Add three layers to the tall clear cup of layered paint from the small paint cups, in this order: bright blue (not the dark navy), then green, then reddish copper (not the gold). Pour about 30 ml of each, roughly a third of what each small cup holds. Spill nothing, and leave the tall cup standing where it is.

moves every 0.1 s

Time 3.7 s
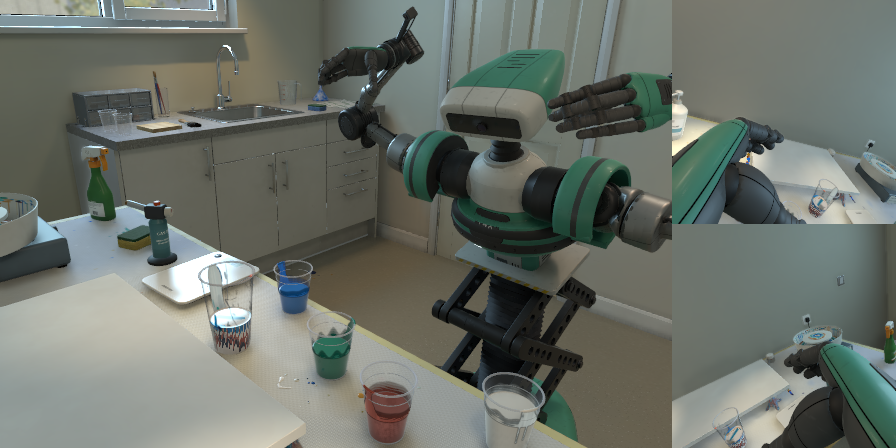C520 R510523542473553420405474515096t515488623i521606624m504606625r487607622l472604602e521561635 L582525430419541542555525580096t515512623i521394624m504394625r487393622l472396602e682583439

hold
R499503498t500505501i500495501m500495500r500495500l500497502
R497508496500499499500
R493517491500498498500t500504501i500495501m500495500r500495500l500497502
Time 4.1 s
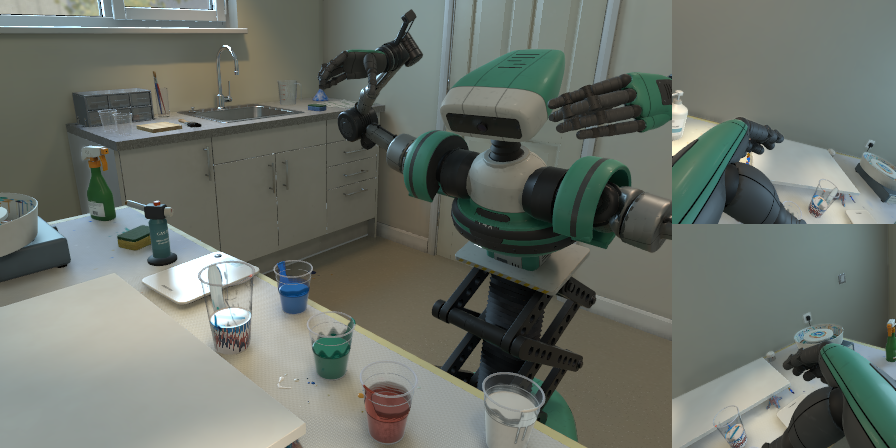C520 R509526541474553419404475514094t515493624i521601625m504602625r488602622l472602604e521562635 L582525430419541542555525580096t515512623i521394624m504394625r487393622l472396602e682583439

R489526486501497498500t500504501m500499500r500497500l500497501
R485535482501496497500t500510502i500495501m500498500l500498501
R482542480501495496500t500503501i500499500m500499500
R480546479501494495500t500506501i500497500m500497500
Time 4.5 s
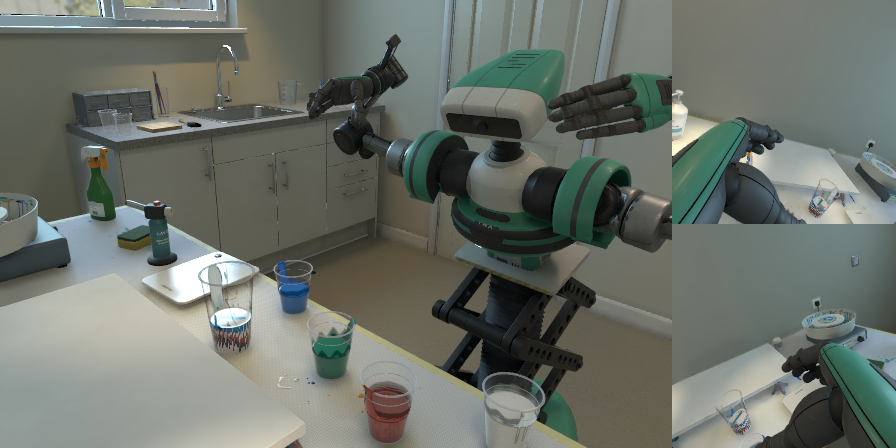C520 R502542532482556419402479507085t515498626i521597626m504600625r488600622l472600605e518571635 L582525430419541542555525580096t515512623i521394624m504394625r487393622l472396602e682583439

R479546478500494495500t500510501i500495501m500496500
R480546478500495496500t500511501
R480546479501495496500t500492498i500504499m500501500
R480546478501495496500
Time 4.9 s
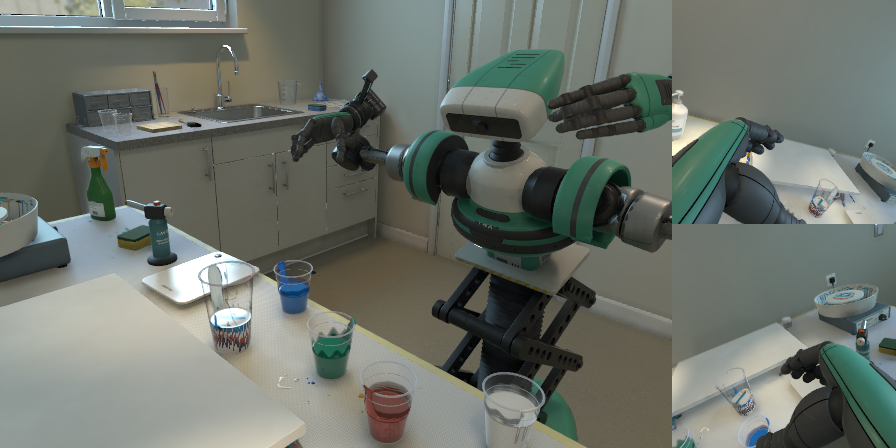C520 R493563523493557418401486499080t515502626i521596626m504598625r488600622l472599605e516584635 L582525430419541542555525580096t515512623i521394624m504394625r487393622l472396602e682583439

R479546478501495496500
R479546478501495496500
R480546477501495496500
R482545475501495495500
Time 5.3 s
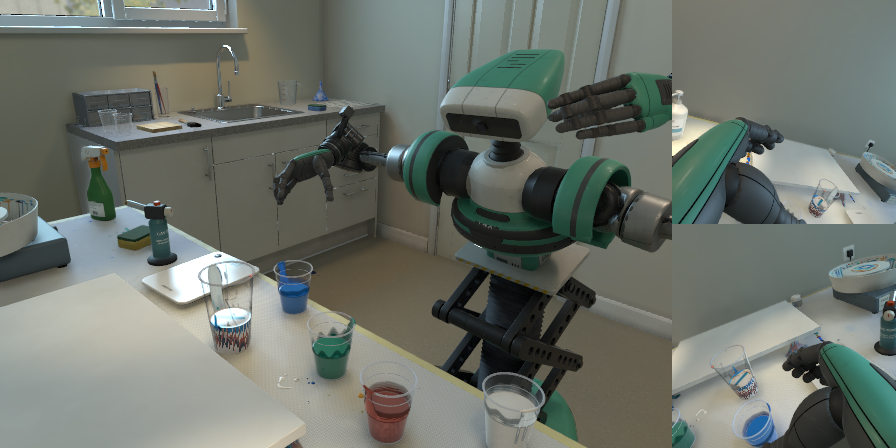C520 R485583513504559419401492490089t515495624i521599625m504599625r488600622l472599605e516587635 L582525430419541542555525580096t515512623i521394624m504394625r487393622l472396602e682583439

R483545473501495495500
R484542474500496496500
R487536477500496497500e488471484
R491527482501497497500
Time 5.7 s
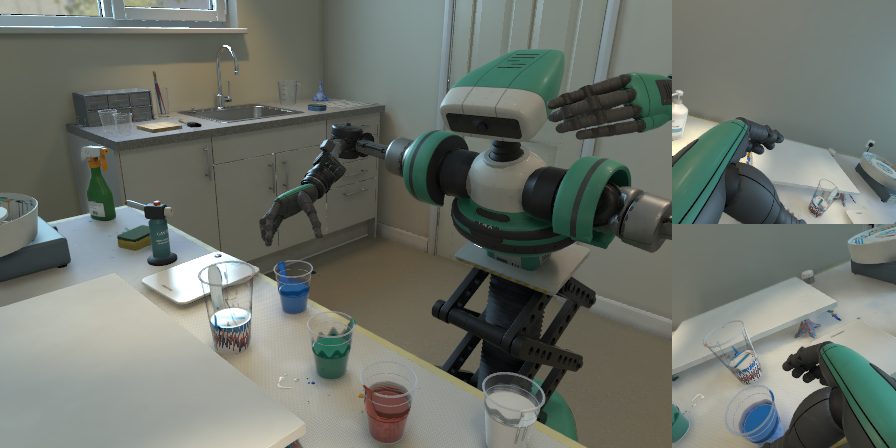C520 R479601502513559420402499483089t515495624i521599625m504599625r488600622l472599605e512575630 L582525430419541542555525580096t515512623i521394624m504394625r487393622l472396602e682583439

R494517488501498498500
R497508493
R499503498500500500500
hold
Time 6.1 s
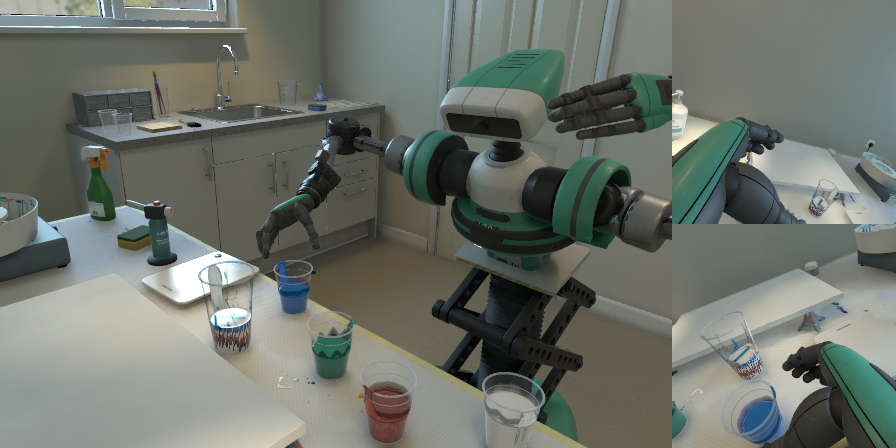C520 R478604500515559421402500481089t515495624i521599625m504599625r488600622l472599605e510571626 L582525430419541542555525580096t515512623i521394624m504394625r487393622l472396602e682583439

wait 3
R500499500
R500498500
hold
hold
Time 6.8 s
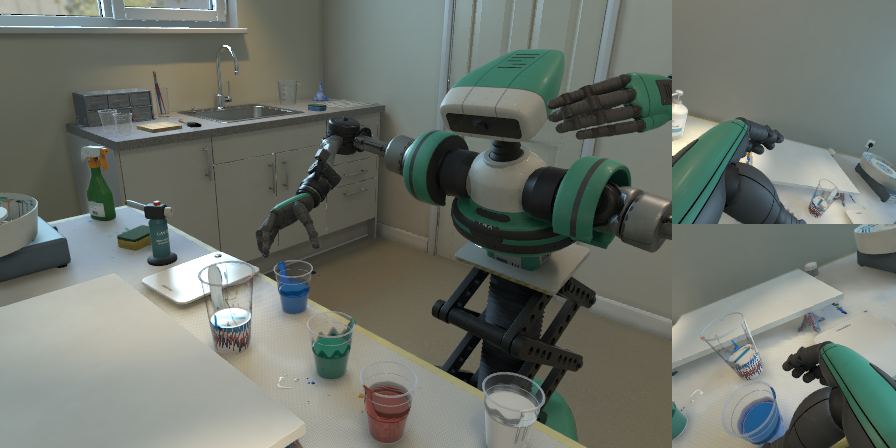C520 R478604500515559421402500481089t515495624i521599625m504599625r488600622l472599605e510570626 L582525430419541542555525580096t515512623i521394624m504394625r487393622l472396602e681583439

R500500500
R500502497
R501505493
R502510488
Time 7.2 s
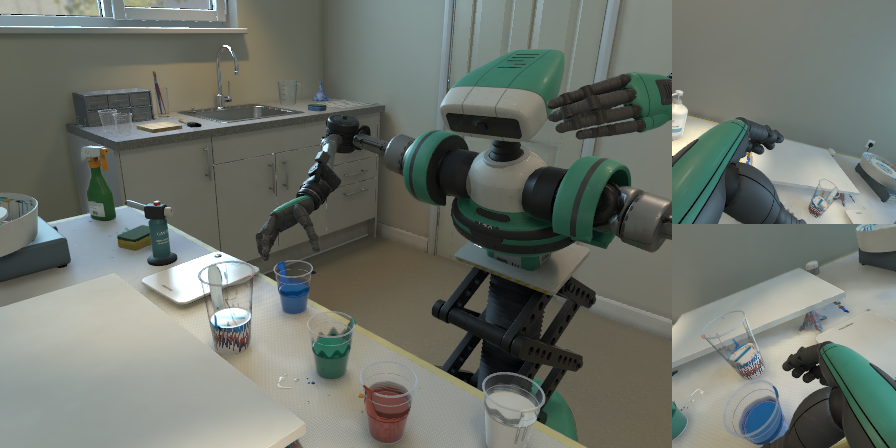C520 R478606497515559421402500481089t515495624i521599625m504599625r488600622l472599605e509569625 L582525430419541542555525580096t515512623i521394624m504394625r487393622l472396602e682583439

R502514484
R503517480
R504517478t500503500i500497500m500497500r500497500
R504515481t500505500i500494500m500495500r500495500l500499501
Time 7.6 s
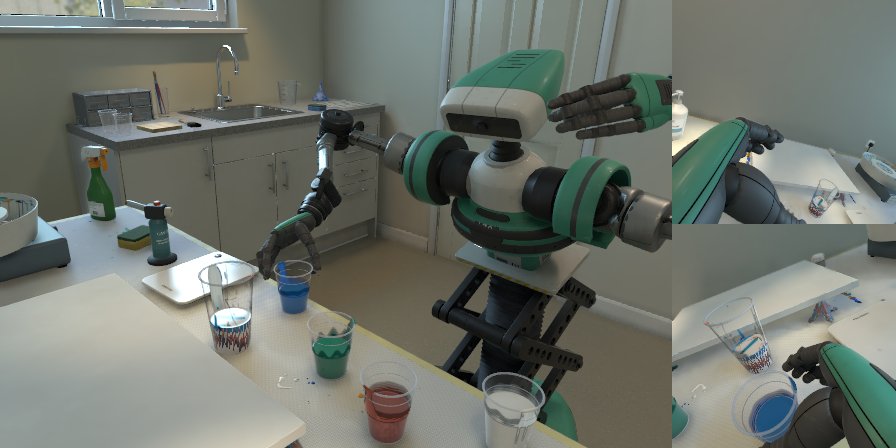C520 R480613489515559421402500481085t515497624i521597625m504597625r488598622l472599605e504564614 L582525430419541542555525580096t515512623i521394624m504394625r487393622l472396602e682583439

R504512484t500505500m500495500r500495500
R503508489t500505500i500495500m500495500r500495500l500497501
R502505493t500505500i500494500m500495500r500495500l500495502
Rt500505500i500494500m500495500r500495500l500495502
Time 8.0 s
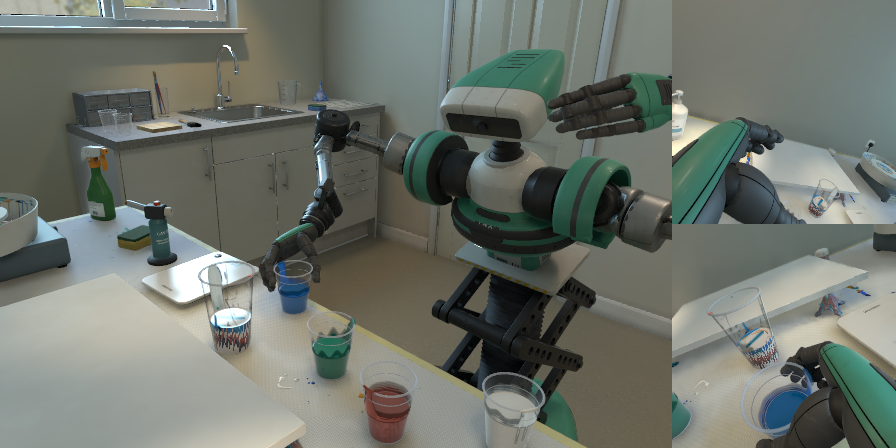C520 R481616484515559421402500481072t515503624i521589625m504590625r488591622l473592608e501563608 L582525430419541542555525580096t515512623i521394624m504394625r487393622l472396602e682583439

Rt500505500i500495500m500495500r500495500l500494502
Rt500505500i500494500m500495500r500495500l500495501
R500500500t500505500i500494500m500495500r500495500l500497500
Rt499500500i500500501m500495500r500495500l499501499
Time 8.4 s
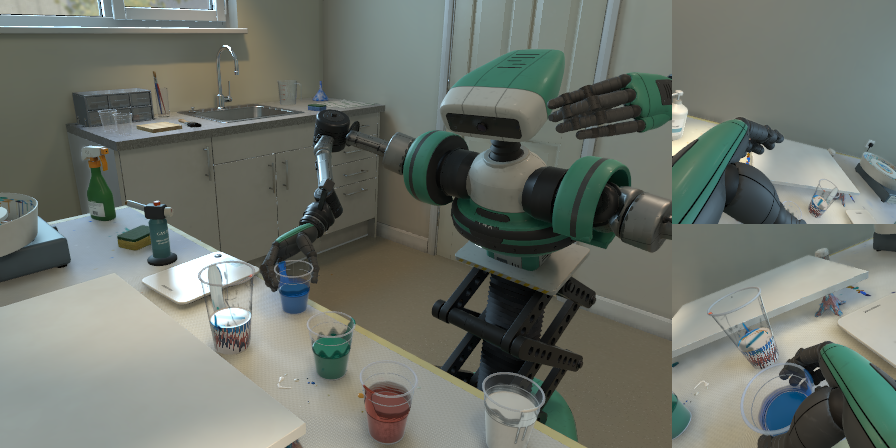C520 R480616484515559421402500481063t515507624i521585625m504585625r488585622l474583611e501563608 L582525430419541542555525580096t515512623i521394624m504394625r487393622l472396602e682583439

Rt500502500i500499500m500499500r500494500l499500498
Rt500509500i500495500m500499500l499499498
Rt501516499i500492499m500498499
Rt501518499i500492499m500496499
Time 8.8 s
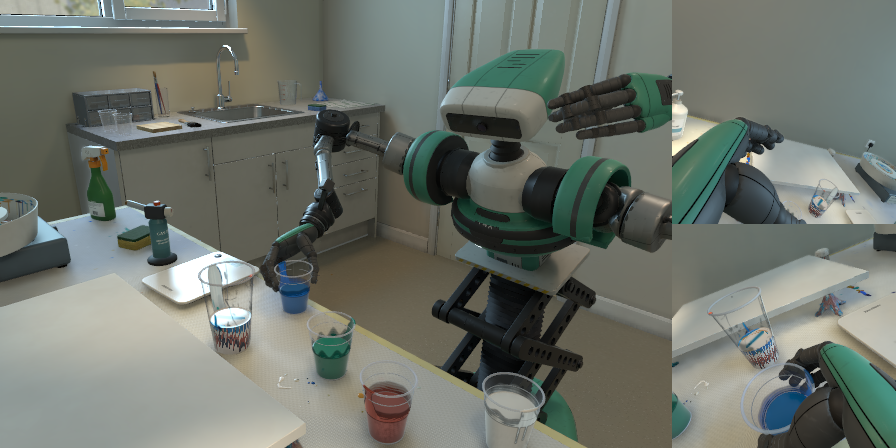C520 R481616484515559421402500481061t516509624i521584625m504585625r488581622l473581609e501563607 L582525430419541542555525580096t515512623i521394624m504394625r487393622l472396602e681583439

Rt500518499i500491500m500495500l500499500
Ri500490500m500494500r500497500l500498500
hold
hold
R500497500
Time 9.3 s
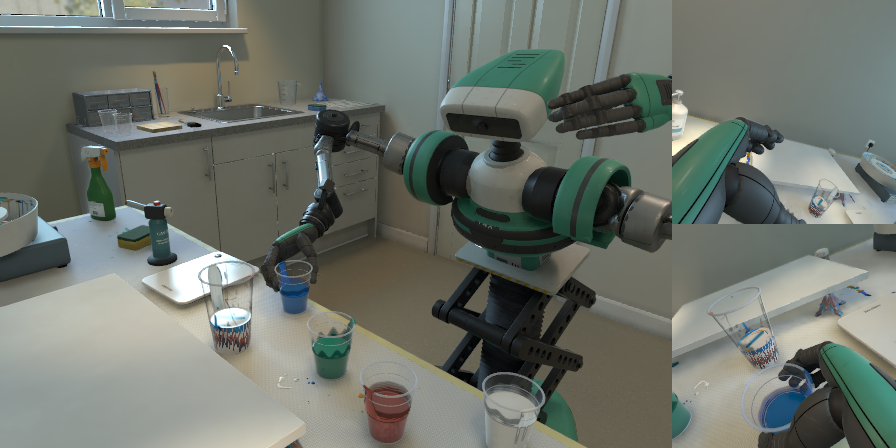C520 R481616484515559421402500481059t516510625i521583626m504583625r488581622l473580609e501563607 L582525430419541542555525580096t515512623i521394624m504394625r487393622l472396602e682583439

R499493500
R497487500502499501500
R495481499504498503500
R490474497506496504500
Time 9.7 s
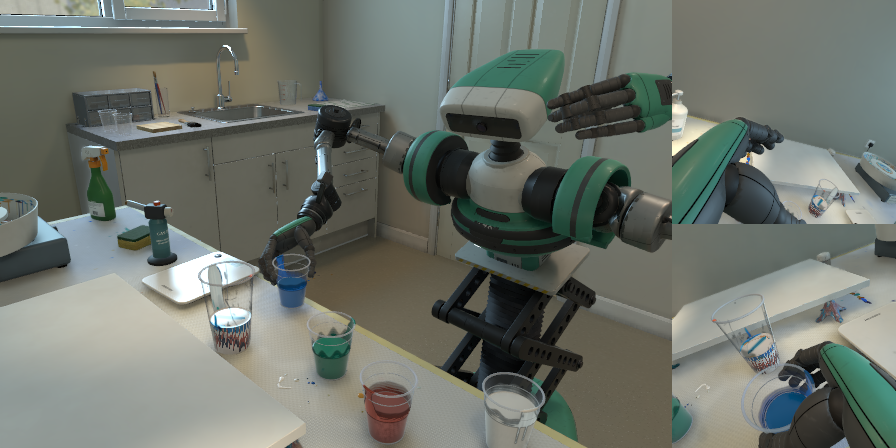C520 R479611484515562423402499480058t515510625i521583626m504583625r487581622l473580609e502559607 L582525430419541542555525580096t515512623i521394624m504394625r487393622l472396602e682583439

R485471496509494506500
R478469495511493507500
R473468495512493508500e517460478
R467467493512494509500e509478480
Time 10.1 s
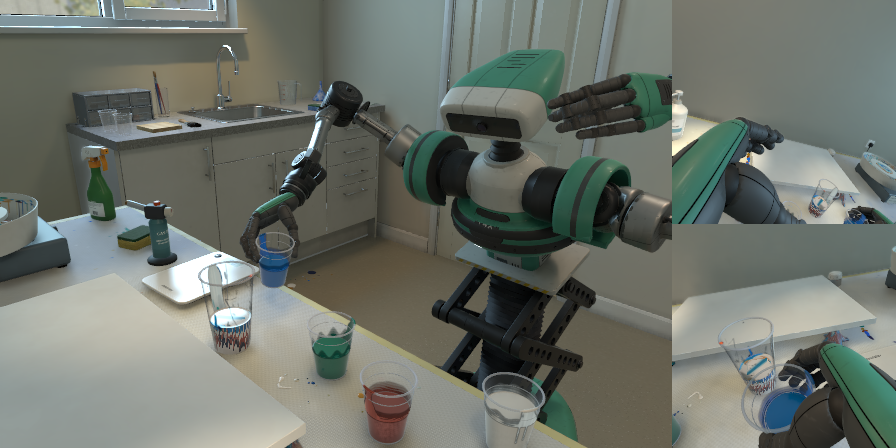C520 R470599482515574435405493470058t515510625i521583626m504583626r487581622l473580609e508543600 L582525430419541542555525580096t515512623i521394624m504394625r487393622l472396602e682583439

R465470491512493509500e498495480
R464474489512492508500e493503477
R464477486512492508500t501517498i500490499l500499500e491506471
R467481482512493508500e491509464
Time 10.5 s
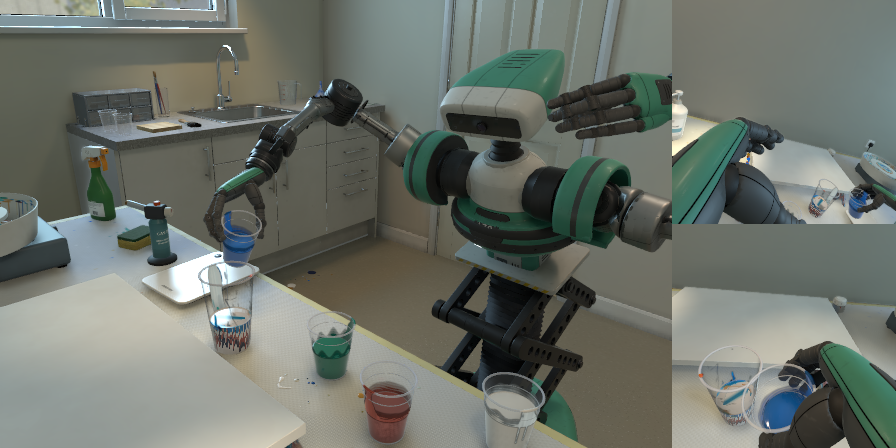C520 R454588478512586451410489458058t515510625i521583626m504583626r487581622l473579609e506543590 L582525430419541542555525580096t515512623i521394624m504394625r487393622l472396602e681583439

R470482478511493509500e491513460
R476487478510493508500e493516462
R483489479508494507500e492521465
R492492482506496506500e490529473
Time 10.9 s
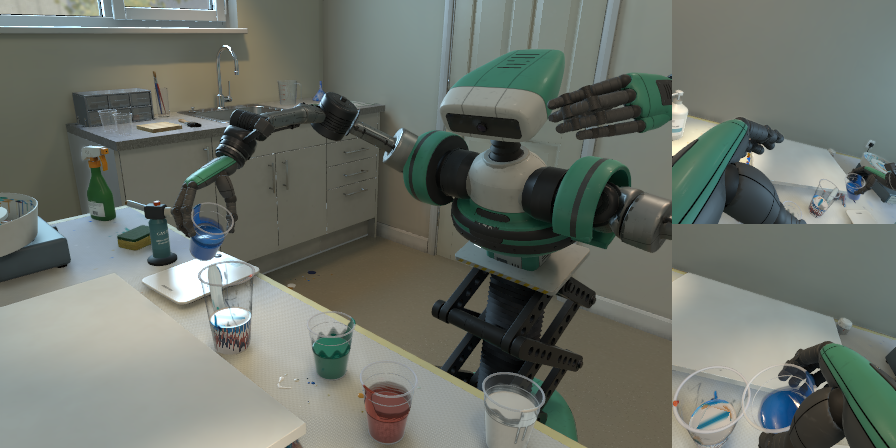C520 R444582469508594466416488447058t515510624i521582625m504583626r487580622l473579609e502550573 L582525430419541542555525580096t515512623i521394624m504394625r487393622l472396602e682583439

R493496491e489531483
R494498498501500501500e493522493
hold
L501499501
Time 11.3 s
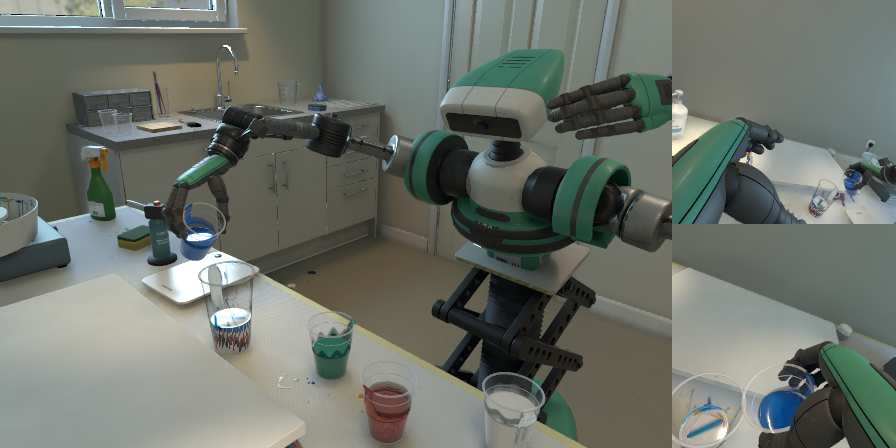C520 R441582467506595470417488445058t515510624i521582625m504583626r487580622l473579609e499559568 L582525430419541542555525580096t515512623i521394624m504394625r487393622l472396602e681583439

hold
R501498500
hold
hold
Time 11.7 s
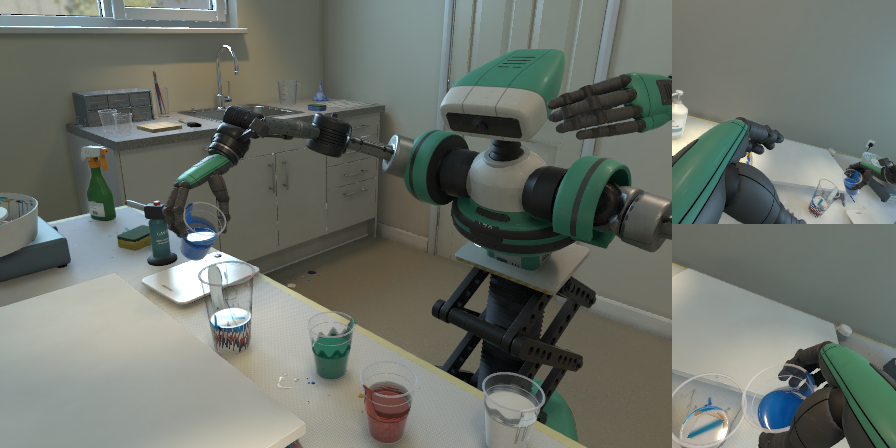C520 R442582467506595470417488445058t515510624i521582625m504583626r487580622l473579609e499559568 L582525430419541542555525580096t515512623i521394624m504394625r487393622l472396602e681583439

hold
hold
hold
hold
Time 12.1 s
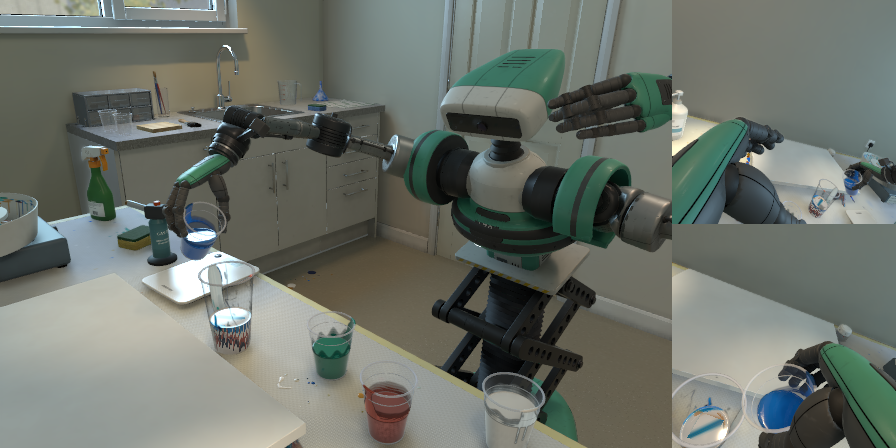C520 R442582467506595470417488445058t515510624i521582625m504583626r487580622l473579609e499559568 L582525430419541542555525580096t515512623i521394624m504394625r487393622l472396602e681583438

hold
hold
hold
hold
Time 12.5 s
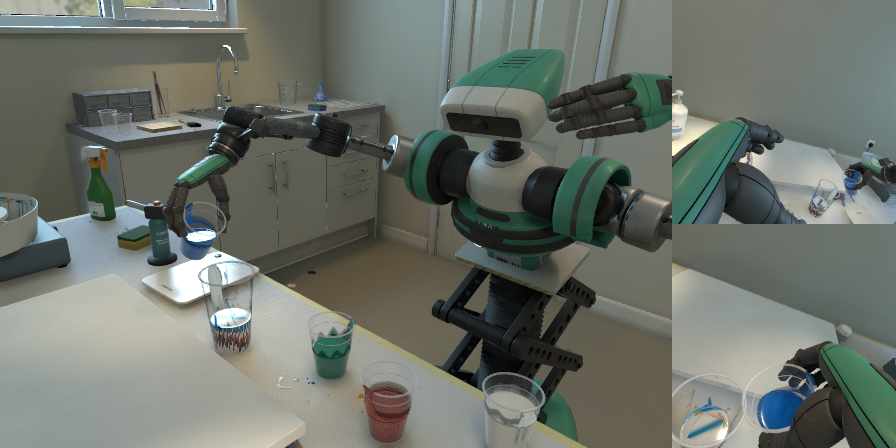C520 R442582467506595470417487445058t515510624i521582625m504583626r487580622l473579609e499559568 L582525430419541542555525580096t515512623i521394624m504394625r487393622l472396602e681583438

R500499499499500502500
R500500496498498504500
R501500492497496507500
R501501489495495511500
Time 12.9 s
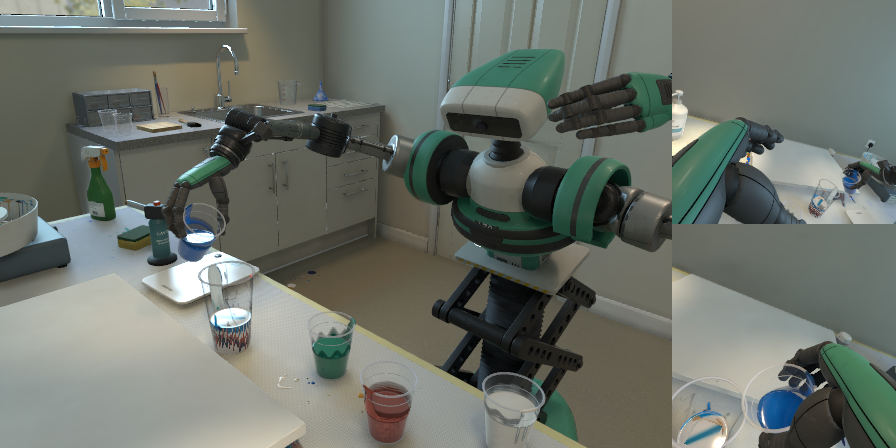C520 R441582465501594467420481443058t515510624i521582625m504583626r487580622l473579609e499560569 L582525430419541542555525580096t515512623i521394624m504394625r487393622l472396602e681583439

R501501486494493514500
R501501485493492515500
R502502485494492516500
R503502487495494516500
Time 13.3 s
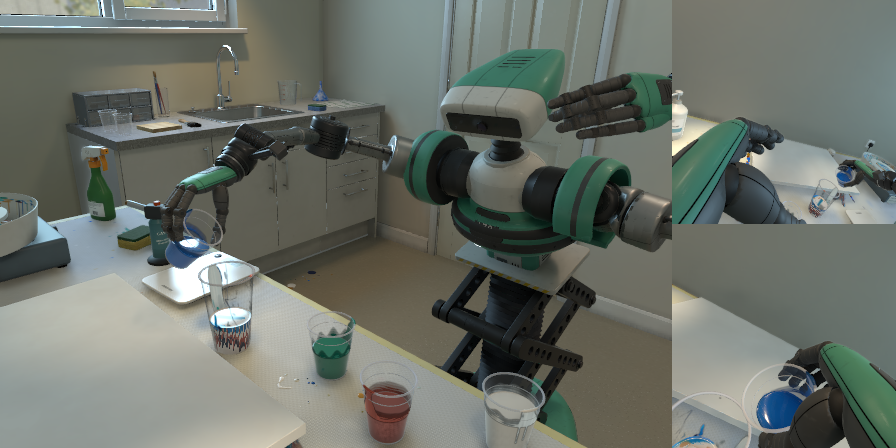C520 R441583458484590458433459438058t515510624i521582625m504583626r487580622l473579609e498561572 L582525430419541542555525580096t515512623i521394624m504394625r487393622l472396602e681583439

R506501490498495517500e499502504
R508500493500497518500e499502504
R509500496502498518500e500500504
R509499498504499519500e500499502
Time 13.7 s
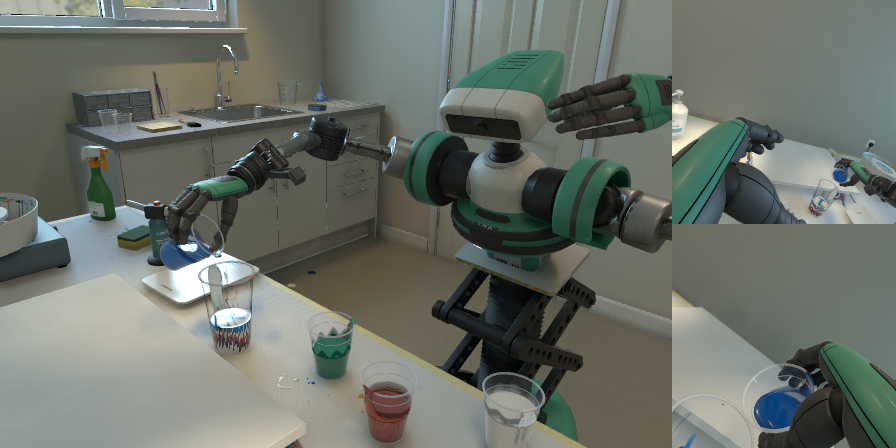C520 R443583455464583457450444434058t516510624i521582625m504583626r487580622l473579609e497562573 L582525430419541542555525580096t515512623i521394624m504394625r487393622l472396602e682583439

R508500499504500519500e500500502
R507502499504500518500e499504501
R505500499503500517500
R504499500503500514500
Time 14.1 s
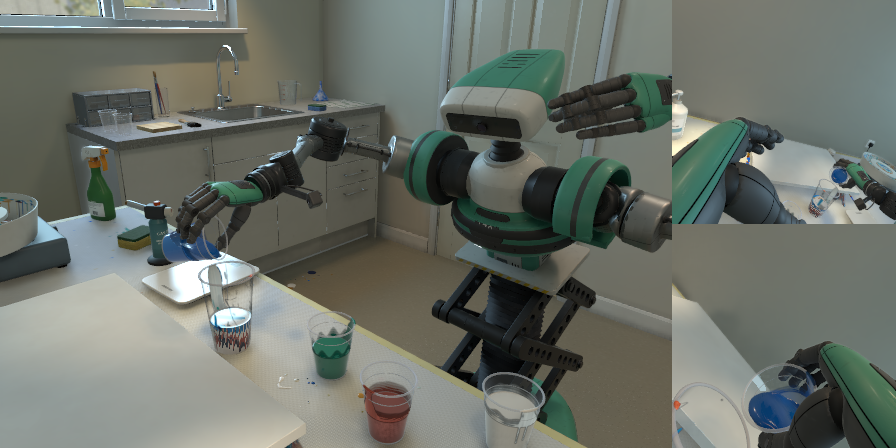C520 R445583454443572462466436431058t516510624i521582625m504583626r487580622l473579609e497563574 L582525430419541542555525580096t515512623i521394624m504394625r487393622l472396602e681583439

R503500501502501510500
R502498500501500506500
hold
hold
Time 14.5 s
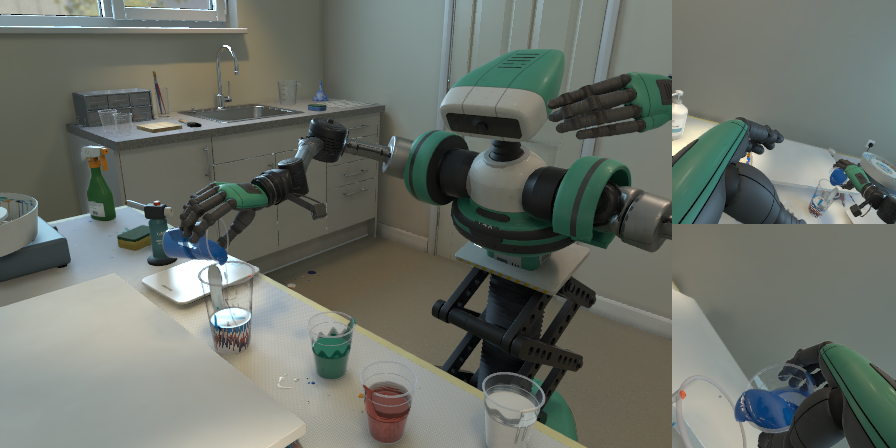C520 R446583454436567464472435429058t516510624i521582625m504583626r487580622l473579609e497563574 L582525430419541542555525580096t515512623i521394624m504394625r487393622l472396602e681583439

hold
hold
hold
hold
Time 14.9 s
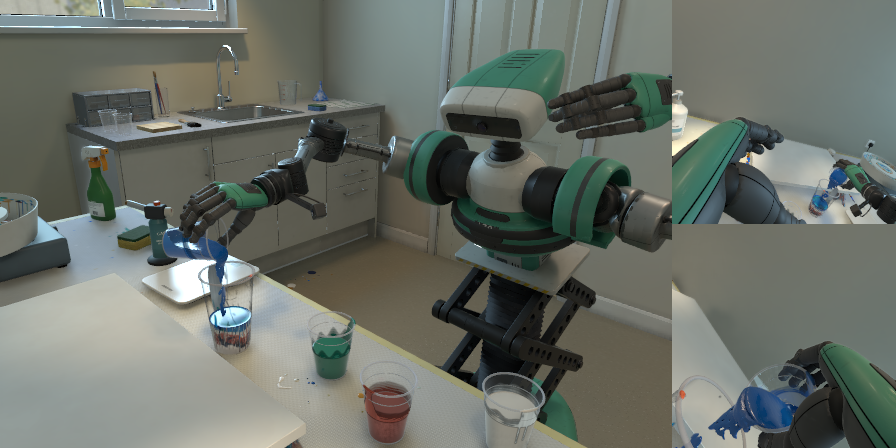C520 R446583454436567464472435429058t516510624i521582625m504583626r487580622l473579609e497563574 L582525430419541542555525580096t515512623i521394624m504394625r487393622l472396602e681583439

hold
hold
hold
hold
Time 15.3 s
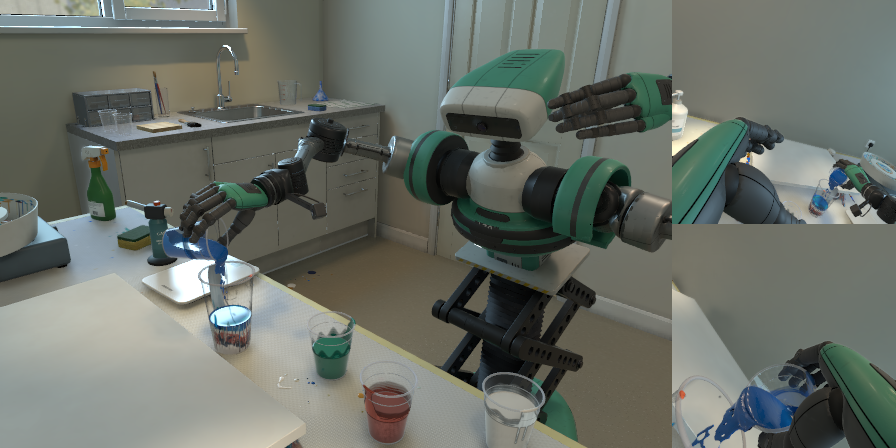C520 R446583454436567464472435429058t516510624i521582625m504583626r487580622l473579609e497563574 L582525430419541542555525580096t515512623i521394624m504394625r487393622l472396602e681583439

hold
hold
R500500501500500497500
R498500501499500494500
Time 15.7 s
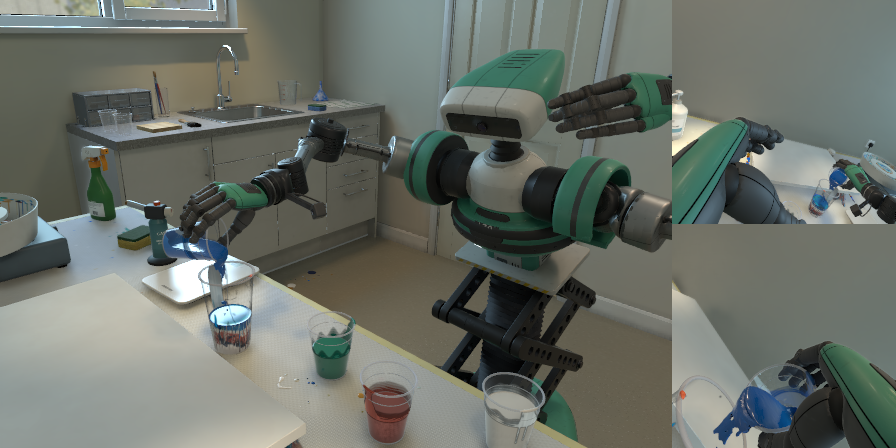C520 R446583454437569464471436429058t516510624i521582625m504583626r487580622l473579609e497563574 L582525430419541542555525580096t515512623i521394624m504394625r487393622l472396602e681583439

R496499501498500490500
R495499501497500486500
R495498502496500484500
R495498502496501484500e500499498
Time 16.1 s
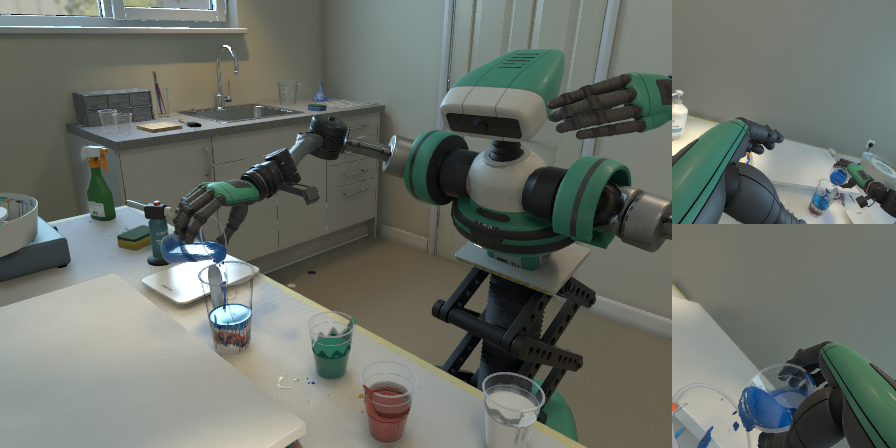C520 R444583455451577460459439432058t516510624i521582625m504583626r487580622l473579609e497561574 L582525430419541542555525580096t515512623i521394624m504394625r487393622l472396602e681583439

R496497501497501487500
R498497500498500490500
R499497501498499493500
R499498501499500495500
